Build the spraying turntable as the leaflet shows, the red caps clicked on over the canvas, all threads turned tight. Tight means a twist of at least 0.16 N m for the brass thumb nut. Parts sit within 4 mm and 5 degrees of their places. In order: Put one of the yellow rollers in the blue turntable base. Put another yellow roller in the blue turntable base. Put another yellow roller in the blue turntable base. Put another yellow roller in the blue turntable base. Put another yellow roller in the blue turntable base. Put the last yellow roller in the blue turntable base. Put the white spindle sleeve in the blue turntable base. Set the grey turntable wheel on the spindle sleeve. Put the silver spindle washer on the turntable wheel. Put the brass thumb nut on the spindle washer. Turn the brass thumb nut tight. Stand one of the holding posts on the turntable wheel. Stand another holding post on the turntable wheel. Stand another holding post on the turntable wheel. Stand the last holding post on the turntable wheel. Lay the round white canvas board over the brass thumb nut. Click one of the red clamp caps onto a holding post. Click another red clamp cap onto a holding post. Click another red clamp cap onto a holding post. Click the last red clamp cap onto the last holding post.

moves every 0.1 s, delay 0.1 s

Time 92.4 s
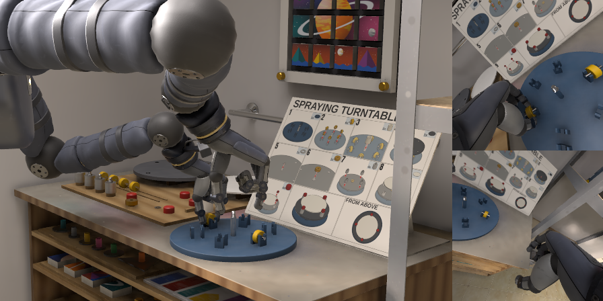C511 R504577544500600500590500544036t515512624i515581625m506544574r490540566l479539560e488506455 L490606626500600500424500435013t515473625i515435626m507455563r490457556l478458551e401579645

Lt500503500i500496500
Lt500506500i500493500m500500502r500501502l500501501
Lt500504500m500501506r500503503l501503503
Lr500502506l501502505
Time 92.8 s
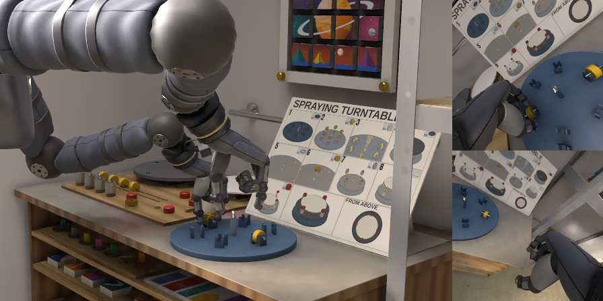C511 R504577544500600500590500544036t515512624i515581625m506544574r490540566l479539560e488506455 L490606626500600500424500435019t514477625i515431626m507455563r490457556l478459551e401579645

Lm499500506r500501504
Lm499500505l500500502
Lm500500502r500500502l500499503
Li500501499m500500502
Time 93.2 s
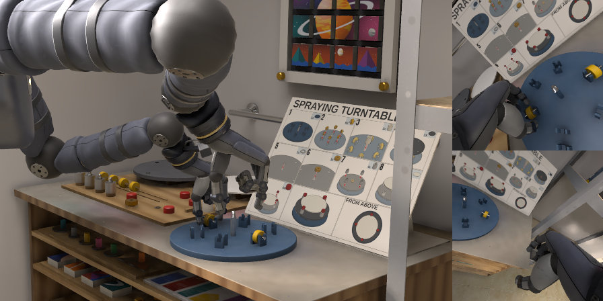C511 R504577544500600500590500544036t515512624i515581625m506544574r490540566l479539560e488506455 L490606626500600500424500435023t514479625i515427626m506456571r490459561l478461556e401579645

L500495500t501501500i500499499m500500502r500500502
L500488500m500501503r500500502l500500501
L498478505i500499500r500500502
L494469514r500500502l500501501e503491514
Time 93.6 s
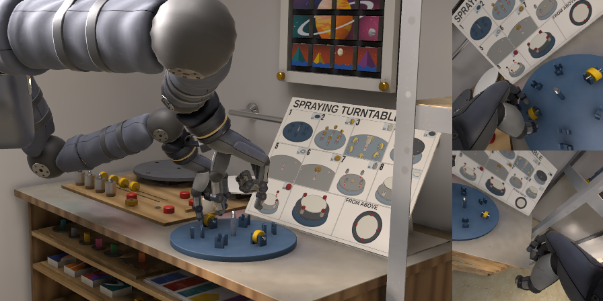C511 R504577544500600500590500544036t515512624i515581625m506544574r490540566l479539560e488506455 L490602626500600500424500435024t515480625i515426625m506456574r490460564l478460558e402579645

L488471527r500500502e494488522
L482482539l501500501e480487526
L479492546e469486528
L478498548e465484527
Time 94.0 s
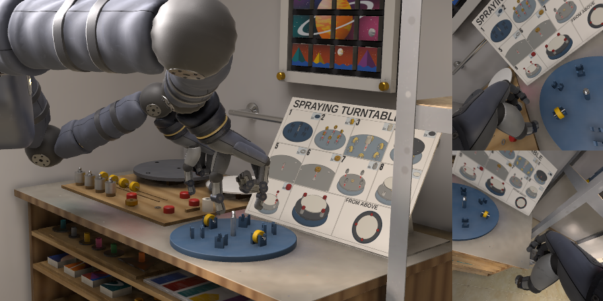C511 R504577544500600500590500544036t515512624i515581625m506544574r490540566l479539560e488506455 L484592640500600500424500435024t515480625i515426625m506457574r490460566l479461559e398574654

L477500547
L476500546
L474500546
L472500545
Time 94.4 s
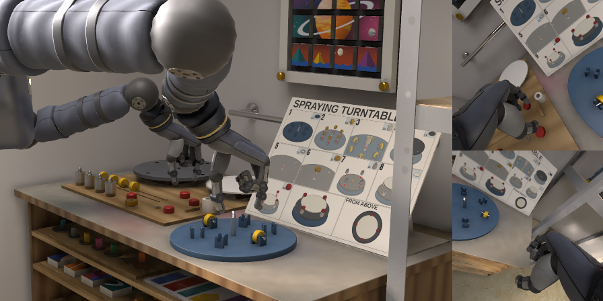C511 R504577544500600500590500544036t515512624i515581625m506544574r490540566l479539560e488506455 L475592658500600500424500435024t515480625i515426625m506457574r490460566l479460560e382566665

L471500544
L470500543
L469499542
L469499542
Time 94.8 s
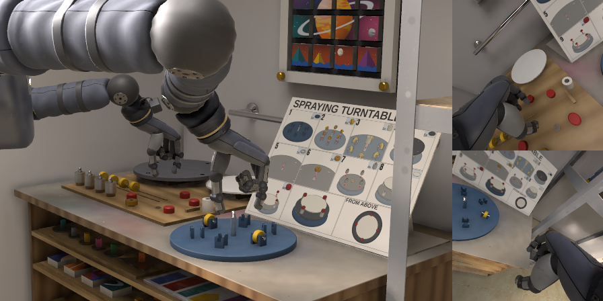C511 R504577544500600500590500544036t515512624i515581625m506544574r490540566l479539560e488506455 L461592680500600500424500435024t515480625i515426625m506457574r490460566l479460560e363554672

L469500542
L469501543
L470506540
L473513536
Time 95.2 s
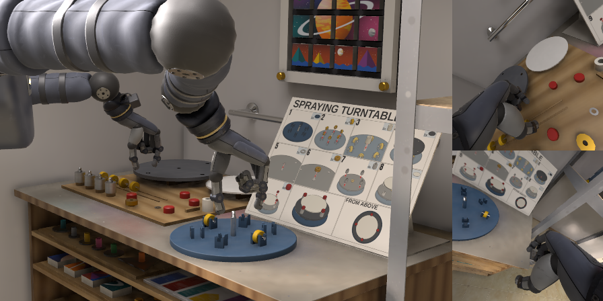C511 R504577544500600500590500544036t515512624i515581625m506544574r490540566l479539560e488506455 L449592696500600500424500435024t515480625i515426625m506457574r490460566l479460560e349544672

L481518526
L491520512
L498515503
L500507500
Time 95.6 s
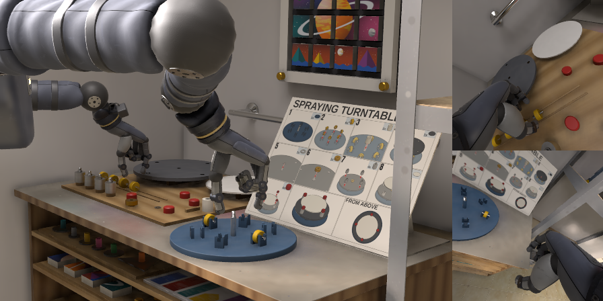C511 R504577544500600500590500544036t515512624i515581625m506544574r490540566l479539560e488506455 L440600708500600500424500435024t515480625i515426625m506457574r490460566l479460560e344545669

hold
hold
hold
L500507499
L500515499
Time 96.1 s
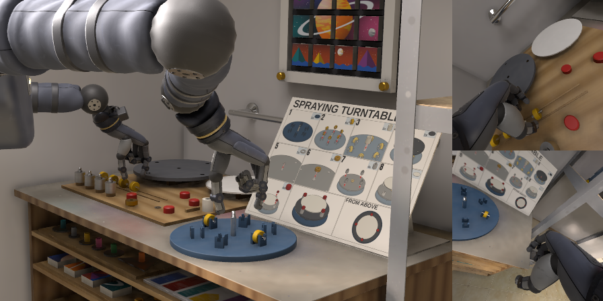C511 R504577544500600500590500544036t515512624i515581625m506544574r490540566l479539560e488506455 L440601708500600500424500435024t515480625i515426625m506457574r490460566l479460560e345546668

L499517500
L500514500e502503499
L500508499e501500500
hold
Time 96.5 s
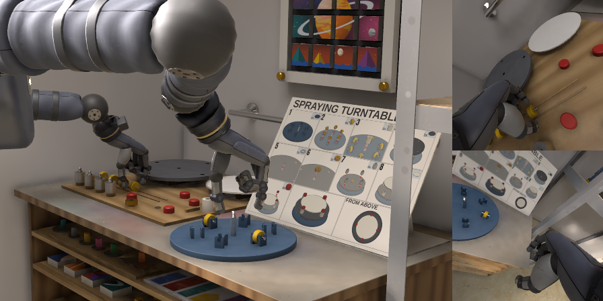C511 R504577544500600500590500544036t515512624i515581625m506544574r490540566l479539560e488506455 L440607707500600500424500435024t515480625i515426625m506457574r490460566l479460560e345548667

hold
Lt500495500i500504500
Lt500494500i500505500
hold
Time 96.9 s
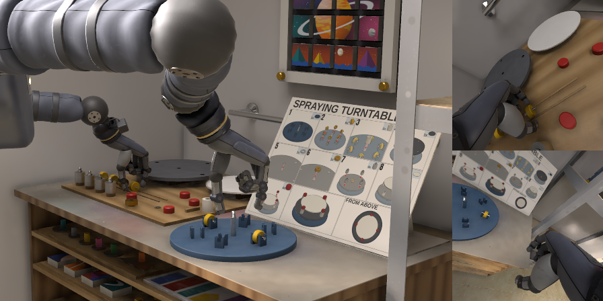C511 R504577544500600500590500544036t515512624i515581625m506544574r490540566l479539560e488506455 L440608707500600500424500435021t515478625i515428625m506457574r490460566l479460560e345548667

Lt500495500i500505500
Lt500495500i500505500
Lt500495500i500505500
Lt500498500i500502500
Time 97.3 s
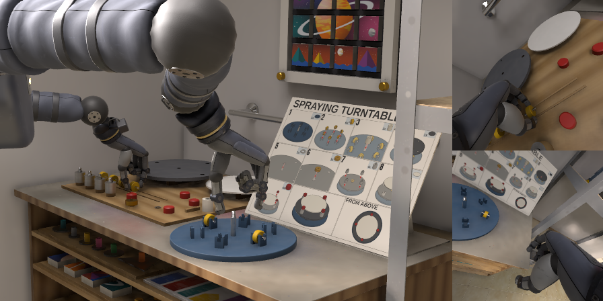C511 R504577544500600500590500544036t515512624i515581625m506544574r490540566l479539560e488506455 L440608707500600500424500435013t516472625i515433625m506457574r490460566l479460560e345548667

Lt500496499i500504499m500500499r500500499
Lt500492497i501508497m500500497r500500497l500500498
Lt501489497i502512497
L500499500m500500497r500500497l501500497
L500492500t501489497m500500497r500500497
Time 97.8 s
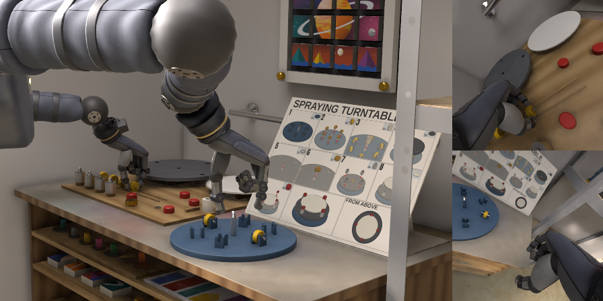C511 R504577544500600500590500544036t515512624i515581625m506544574r490540566l479539560e488506455 L440608707500600500424500435010t515471624i516435625m506457572r490460564l479460558e345548667

L501482500i501510497m500500497r500500497l501500498
L503470495500502500500m500500497r500500497l500500498
L508463488500505500500
L517469476500508501500m500500497r500500497l500500498
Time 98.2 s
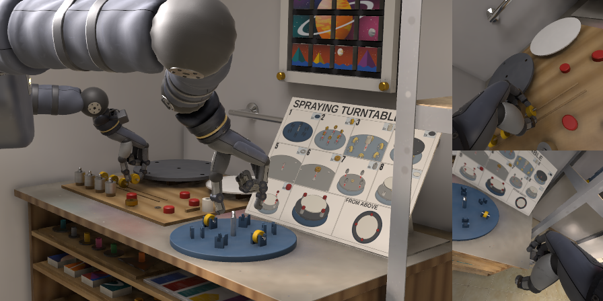C511 R504577544500600500590500544036t515512624i515581625m506544574r490540566l479539560e488506455 L441600707500600500423500436010t515471624i516435625m507456568r490460561l479460555e345545669

L526480465500511501500
L531490460500512500500m500500497r500499498l500499498e518490515
L532497459500513500500e522491516
L531500458499513500500
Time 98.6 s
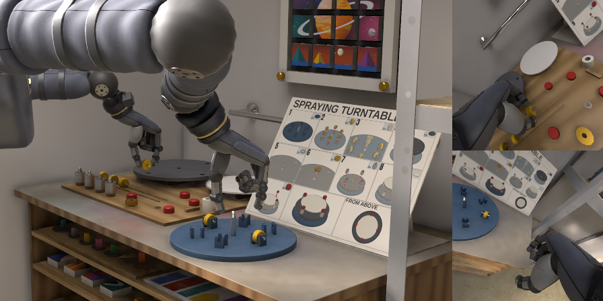C511 R504577544500600500590500544036t515512624i515581625m506544574r490540566l479539560e488506455 L451591693500600501414500448010t515470624i516435625m507456565r490460558l479460553e350540674

L531500458499513500500m500499499r499499499l500499499
L532500458500514499500
L532500458500515499500
L531500457499515500500m500499499r500499499l500499499
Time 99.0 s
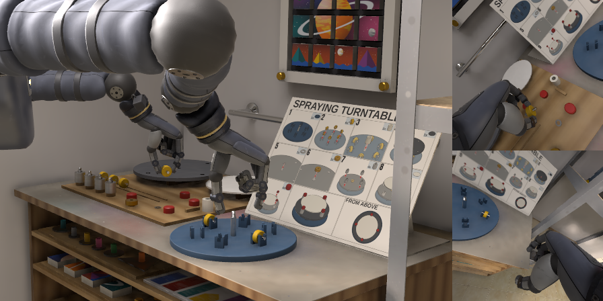C511 R504577544500600500590500544036t515512624i515581625m506544574r490540566l479539560e488506455 L465591675500600501406500467010t515470624i516435625m507456563r490458557l478459552e362542678

L530500456499515500500
L527500455499515499500
L524500454500515499500
L520500452500514500500
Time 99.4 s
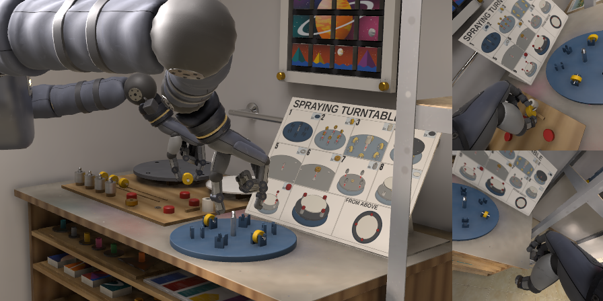C511 R504577544500600500590500544036t515512624i515581625m506544574r490540566l479539560e488506455 L477591658499600500401499486011t515470624i516435625m507455563r490458556l478458551e377554675

L516499450500514500500
L514499449499514500500
L513500449499513500500
L513500450500512499500
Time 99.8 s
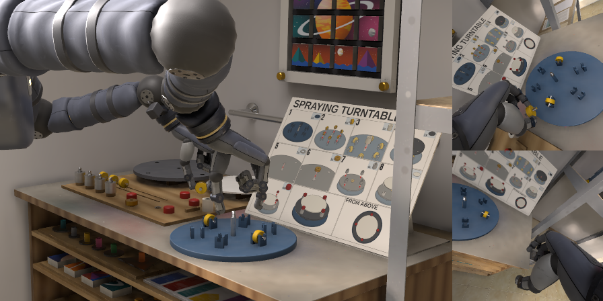C511 R504577544500600500590500544036t515512624i515581625m506544574r490540566l479539560e488506455 L486591633499600500401499511011t515470624i516435625m507455563r490458556l478458551e391562669

L513500450500512499500
L513500449500511500500
L512502450500510500500
L512508454
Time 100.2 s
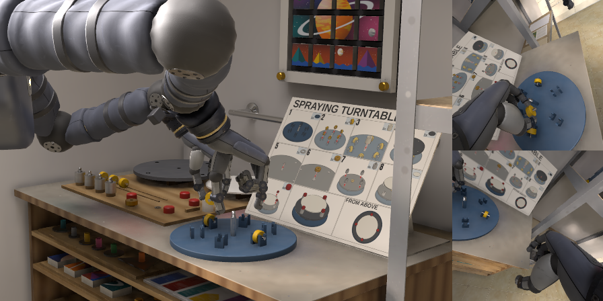C511 R504577544500600500590500544036t515512624i515581625m506544574r490540566l479539560e488506455 L491591614500600501404500527011t515470624i516435625m507455563r490458556l478458551e405568659

L510515461499502500500
L505517476
L501517491
L500511499
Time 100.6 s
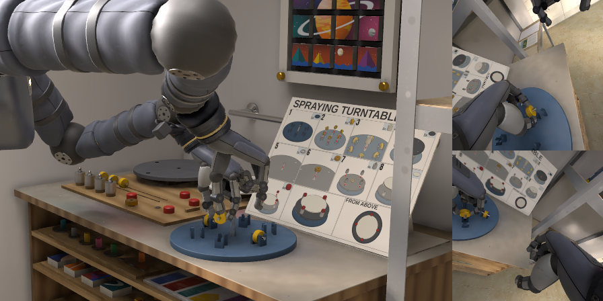C511 R504577544500600500590500544036t515512624i515581625m506544574r490540566l479539560e488506455 L496596594500600500406500534011t515470624i516435625m507455563r490458556l478458551e413572649

hold
hold
hold
L500504501
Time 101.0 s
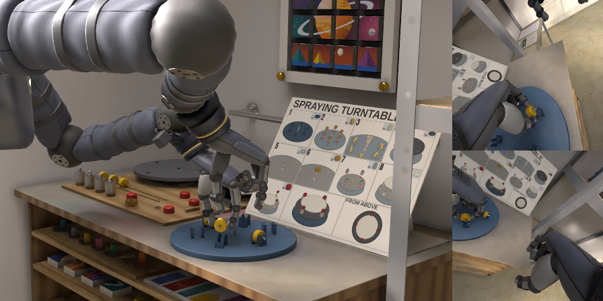C511 R504577544500600500590500544036t515512624i515581625m506544574r490540566l479539560e488506455 L496599594500600500406500534011t515470624i516435625m507455563r490458556l478458551e412573649

L500508501
L500510501
L500511500
L500511500
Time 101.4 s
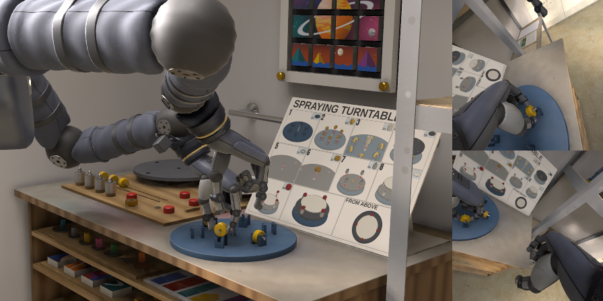C511 R504577544500600500590500544036t515512624i515581625m506544574r490540566l479539560e488506455 L496602594500600500406500534011t515470624i516435625m507455563r490458556l478458551e411574649

L500509500
L500505500
hold
hold
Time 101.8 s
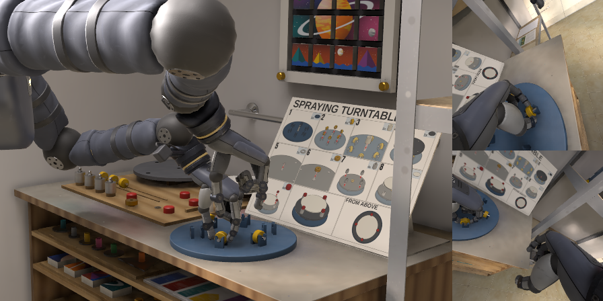C511 R504577544500600500590500544036t515512624i515581625m506544574r490540566l479539560e488506455 L496606594500600500406500534011t515470624i516435625m507455563r490458556l478458551e409575648

Lt501492498i501508498
Lt500497499i500503499
Lt500501500i500499500
Lt500502500i500498500
Lt500503500i500497500
Lt500504500i500496500
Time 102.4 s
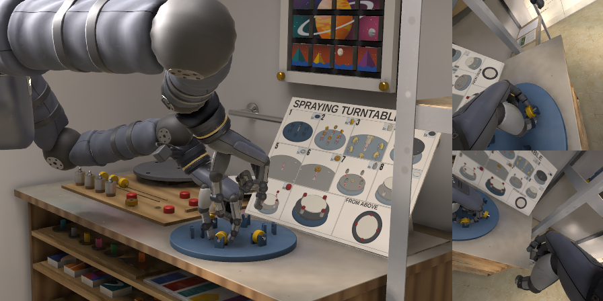C511 R504577544500600500590500544036t515512624i515581625m506544574r490540566l479539560e488506455 L496606594500600500406500534013t515472624i515433625m507455563r490458556l478458551e409575648

Lt500505500i500496500m500501505r500500503l501502503
Lt500504500m500502507r500501504l501503504
Lt500503500m500502507r500500505l500501503
Lm500500506r500500504l501502503
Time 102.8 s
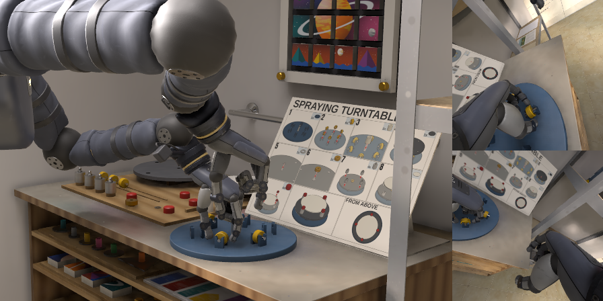C511 R504577544500600500590500544036t515512624i515581625m506544574r490540566l479539560e488506455 L496606594500600500406500534020t515477624i515428625m507456568r490458559l479460554e409575648

L500499500t500503500i500498500m500500505r500500504l501502503
L500492500t500502500r500500502l501502503
L499483502500499500500r500500502l500500502
L497473510500497500500
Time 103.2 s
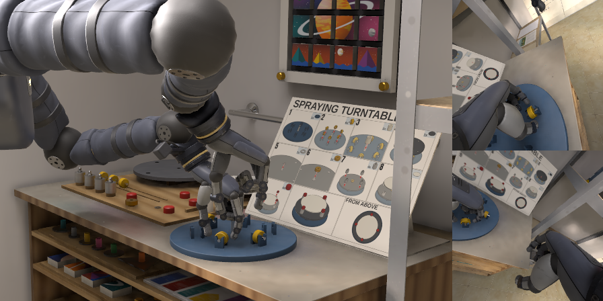C511 R504577544500600500590500544036t515512624i515581625m506544574r490540566l479539560e488506455 L496605594500600500406500534023t515480624i515427625m507457574r490458563l479462557e410574648

L495469520500496500500l500499501
L491476534500493500500r500501501
L488488545500491500500l500500501
L486496550500490501500r500501501l500500501
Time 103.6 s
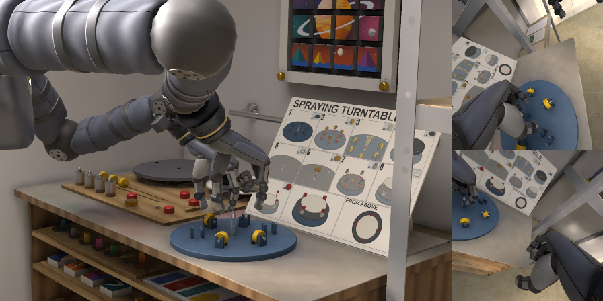C511 R504577544500600500590500544036t515512624i515581625m506544574r490540566l479539560e488506455 L494593603500600500404500527024t515480624i515426625m507457574r490459565l479461559e408571654

L486499550500489501500r500501501
L487500550500488500500
L487500550500487500500
L486500550500487500500
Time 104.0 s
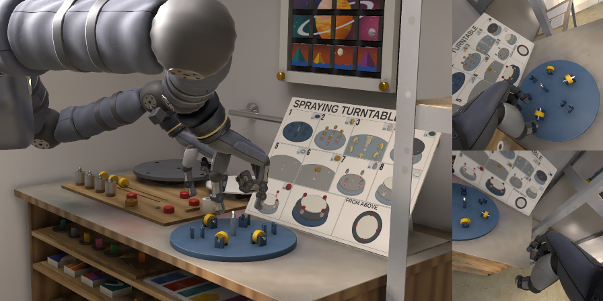C511 R504577544500600500590500544036t515512624i515581625m506544574r490540566l479539560e488506455 L487592628500600500400500508024t515480624i515426625m507457574r490460566l478461560e395566664

L486500550500487500500
L484500550501487500500
L482500548501487500500
L479500547500487500500
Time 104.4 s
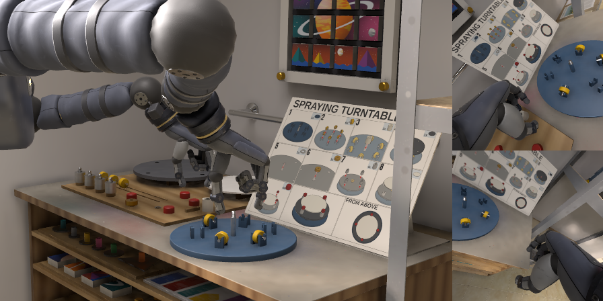C511 R504577544500600500590500544036t515512624i515581625m506544574r490540566l479539560e488506455 L480592650500600500401500488024t515480624i515426625m507457574r490460566l478461560e382559671

L475500546500486501500
L471500543500486501500
L469500541501487500500
L469500541501487500500
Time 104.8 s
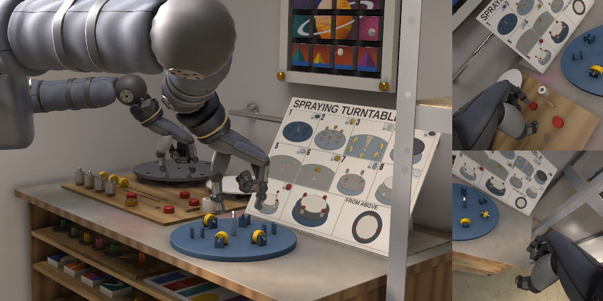C511 R504577544500600500590500544036t515512624i515581625m506544574r490540566l479539560e488506455 L470592668500600499404500470024t515480624i515426625m507457574r490460566l478461560e368549676

L469500541500487500500
L468500541500488500500e471479498
L468500541500488501500e472494491
L468501541500488501500e475503487
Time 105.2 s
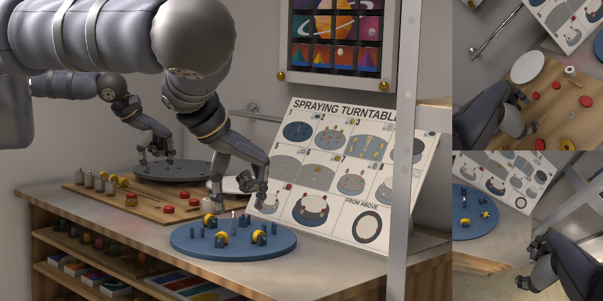C511 R504577544500600500590500544036t515512624i515581625m506544574r490540566l479539560e488506455 L457592686501600500412501453024t515480624i515426625m507457574r490460566l478461560e354537678

L468501541501489500500e478504487
L468501541501491500500e480505487
L468502541500492501500
L471509537500495501500
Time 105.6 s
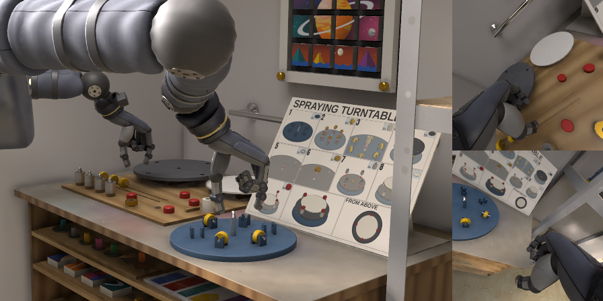C511 R504577544500600500590500544036t515512624i515581625m506544574r490540566l479539560e488506455 L441592706501600500422500438024t515480624i515426625m507457574r490460566l478461560e344539672

L476517531
L486519518
L496517506
L500510500
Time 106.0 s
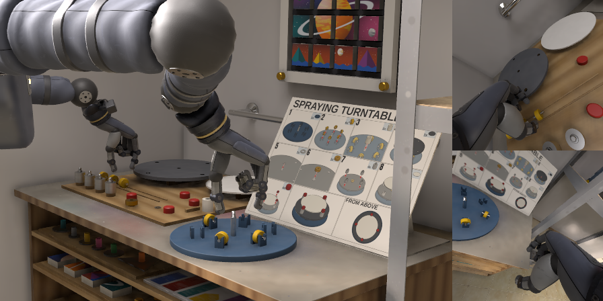C511 R504577544500600500590500544036t515512624i515581625m506544574r490540566l479539560e488506455 L432598717500600499423500436024t515480624i515426625m507457574r490460566l478461560e341540669

hold
L500500500
L500500500
L500501500
L500508500500499500500
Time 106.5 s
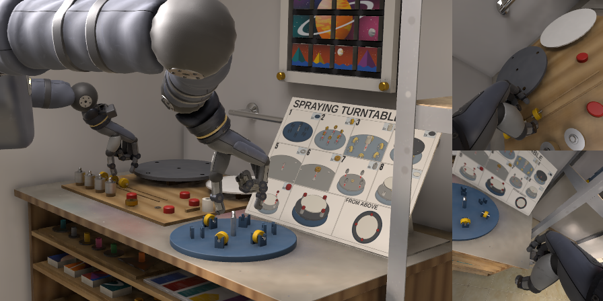C511 R504577544500600500590500544036t515512624i515581625m506544574r490540566l479539560e488506455 L432601717500600500423500436024t515480624i515426625m507457574r490460566l478461560e341541669

L499515499500498500500
L499517499
L500515500
L500508500
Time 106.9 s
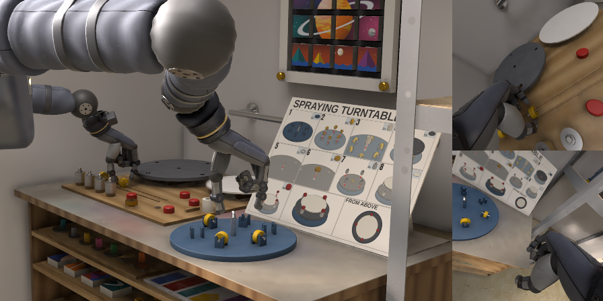C511 R504577544500600500590500544036t515512624i515581625m506544574r490540566l479539560e488506455 L432606717500600500425500434024t515480624i515426625m507457574r490460566l478461560e342543668

L500502500
hold
Lt500496500i500504500
Lt500495500
Li500504500
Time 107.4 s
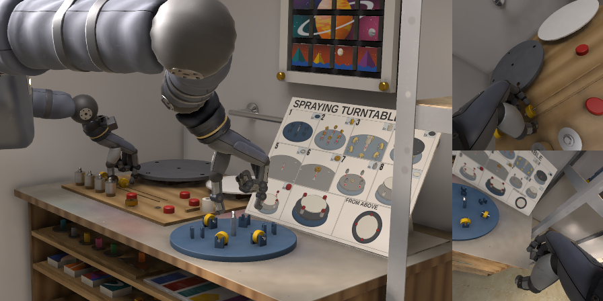C511 R504577544500600500590500544036t515512624i515581625m506544574r490540566l479539560e488506455 L432608717500600500425500434023t515479624i515427625m507457574r490460566l478461560e342544668

Lt500496500i500504500
Lt500497500i500504500
Lt500497500i500504500
Lt500496500i500504500
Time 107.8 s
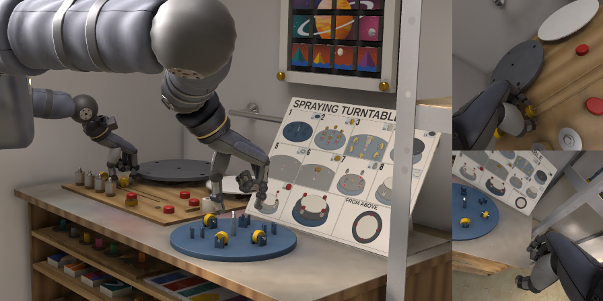C511 R504577544500600500590500544036t515512624i515581625m506544574r490540566l479539560e488506455 L432608717500600500425500434014t515474624i515432625m507457574r490460566l478461560e342544668

Lt500496500i500505500
Lt500499499i500502499
Lt500495498i500506498m500500499r500500498l501500499
Lt501490497i502510497m500500497r500500497l501500497
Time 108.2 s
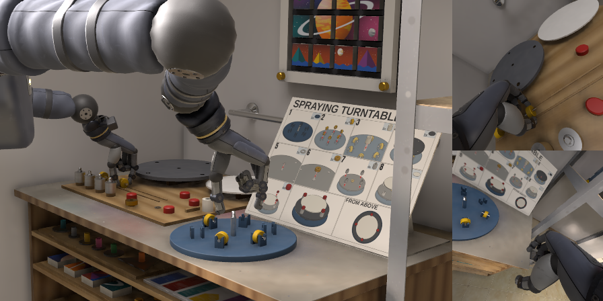C511 R504577544500600500590500544036t515512624i515581625m506544574r490540566l479539560e488506455 L432608717500600500425500434012t515473625i515434626m507457574r490460566l478461560e342544668

Lt501489497r500500497
L500499500m500500497r500500497l501500497e499496502
L500492500t501490498i501510497m500500497r500500497l501499497
L501482499m500500497r500500497
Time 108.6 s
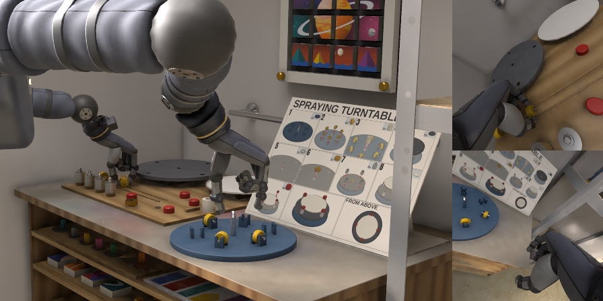C511 R504577544500600500590500544036t515512624i515581625m506544574r490540566l479539560e488506455 L432608717500600500425500434011t515472624i516435625m507457571r490460563l479461557e342543668

L504471495m500500497r500500497l500500498
L509463489m500500497r500500497l500500498
L519468478
L528480468m500500497r500499498l500499498
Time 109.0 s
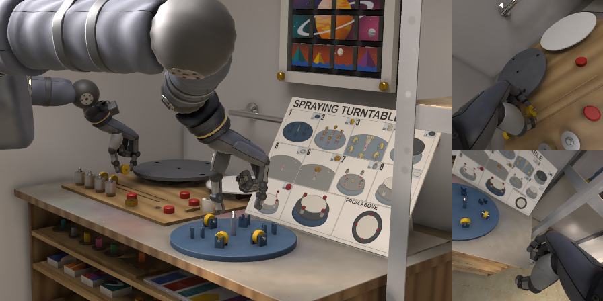C511 R504577544500600500590500544036t515512624i515581625m506544574r490540566l479539560e488506455 L434596715500600500425500434011t515472624i516436625m507457567r491460559l479461553e341540669

L533490463e518495513
L534497462e523492516
L534500461500501500500m500499498r499499499l500499499
L534500461500503500500
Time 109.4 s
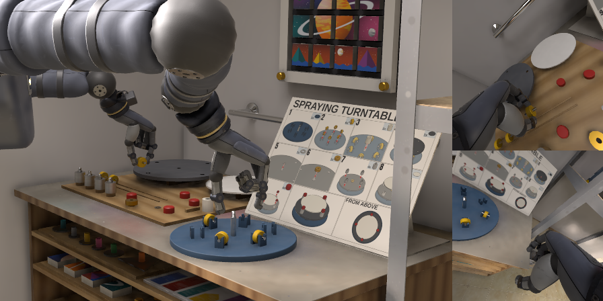C511 R504577544500600500590500544036t515512624i515581625m506544574r490540566l479539560e488506455 L447591699500600500425500434011t515472624i516436625m507457564r491459557l479460552e349538675

L534500461499509500500
L534500461499515499500m500499500r500498499l500499500
L532500462500518499500
L531500464500518500500
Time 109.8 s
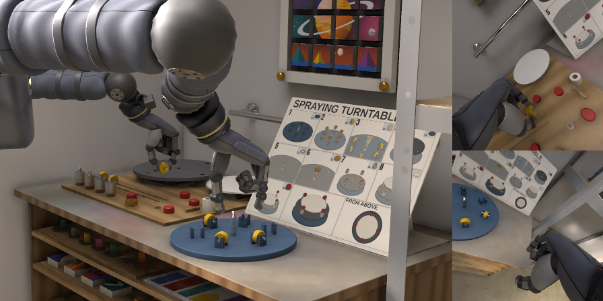C511 R504577544500600500590500544036t515512624i515581625m506544574r490540566l479539560e488506455 L463591682500600500417500444011t515472624i516436625m507455563r490458556l478459551e362540679

L530500466499518500500
L528500467499518500500
L527500468500518499500
L527500469500518499500
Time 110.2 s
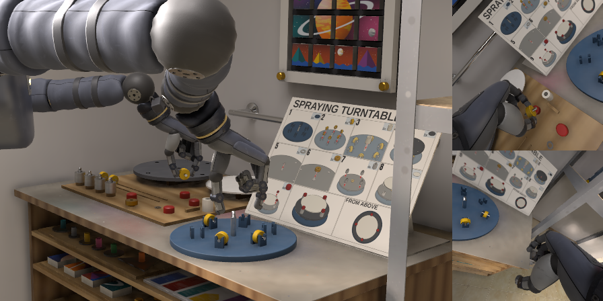C511 R504577544500600500590500544036t515512624i515581625m506544574r490540566l479539560e488506455 L474591669499600500406499466012t515472624i516436625m507455563r490457556l478458551e374550677

L527499469499518500500
L527499469499518500500
L528500468500518499500
L529500467500518499500
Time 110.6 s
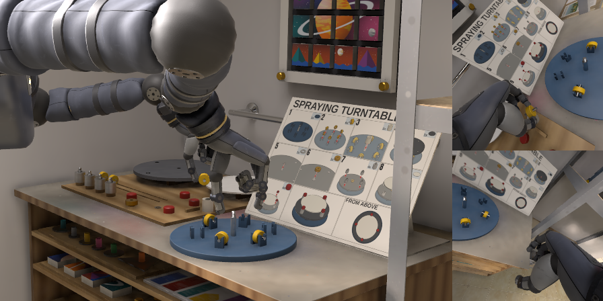C511 R504577544500600500590500544036t515512624i515581625m506544574r490540566l479539560e488506455 L486591655499600500400499493012t515472624i516436625m507455563r490457556l478458551e387555674

L530500465500518500500
L531502464500517500500
L530508466499514500500
L526514470499511499500
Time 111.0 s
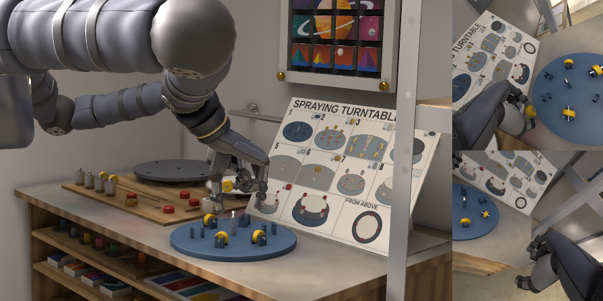C511 R504577544500600500590500544036t515512624i515581625m506544574r490540566l479539560e488506455 L501592638499600501403499524012t515472624i516436625m507455563r490457556l478458551e404559668

L515518482500506499500
L505517494
L500511499
hold
